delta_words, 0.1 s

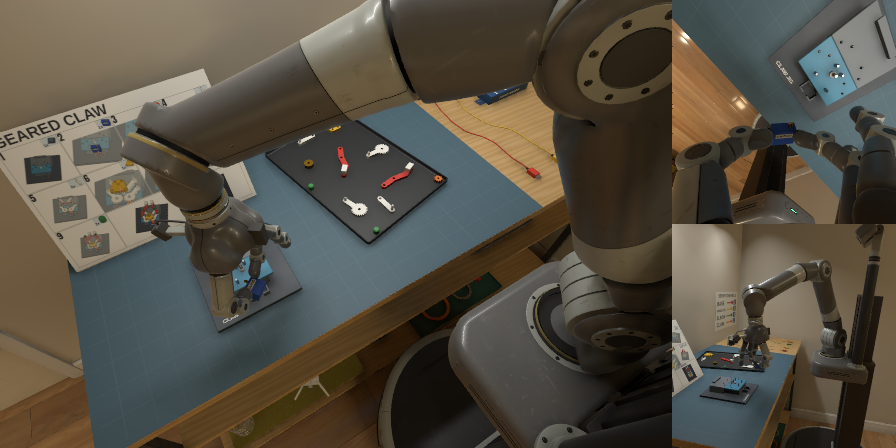R -161 537 278, 10 99 -9, 17 7 98, 25, tips 0 -26 158, 30 94 176, 0 22 160, -30 98 175. Base. Camera 1474, -3 80 60, 100 4 0

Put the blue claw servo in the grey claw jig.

R left 1 away 3 tipaway 4 ccw 26 tipleft 3 close 15t500508496i500500500m500485493r500501499 B500500500
